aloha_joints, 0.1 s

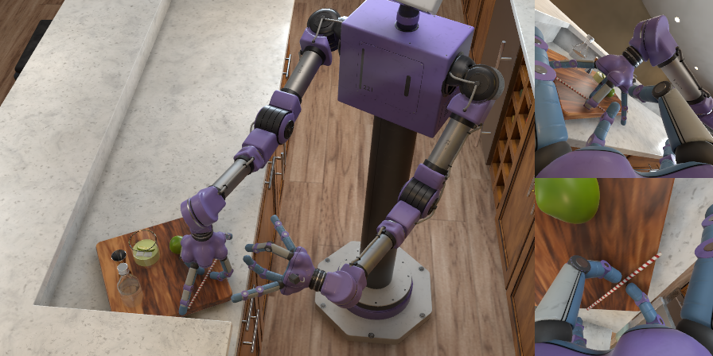R joints 67 -6 30 36 -114 -59, 806 -182 33, 6 1 -100, -20 98 0, 18, tips 0 -19 162, 147 0 157, 0 19 162, -146 0 157. L joints 36 -6 57 -112 86 -116, 745 -65 151, 24 -96 15, -7 14 99, 29, tips 0 25 179, 146 0 158, 0 -24 179, -146 0 158. Camera 1589 645 1605, -55 -42 -72, -57 82 -4
[0.624, -0.108, 1.001, -1.957, 1.502, -2.028, 0.15, 0.000, 0.025, 0.179, 0.146, 0.000, 0.158, 0.000, -0.024, 0.179, -0.146, 0.000, 0.158, 1.164, -0.099, 0.520, 0.629, -1.997, -1.027, 0.09, 0.000, -0.019, 0.162, 0.147, 0.000, 0.157, 0.000, 0.019, 0.162, -0.146, 0.000, 0.157]

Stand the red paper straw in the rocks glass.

[0.625, -0.108, 0.998, -1.956, 1.502, -2.030, 0.15, 0.000, 0.024, 0.179, 0.147, 0.000, 0.157, 0.000, -0.024, 0.179, -0.147, 0.000, 0.157, 1.163, -0.099, 0.512, 0.623, -1.987, -1.033, 0.07, 0.000, -0.015, 0.163, 0.146, 0.000, 0.157, -0.001, 0.016, 0.163, -0.146, 0.000, 0.157]
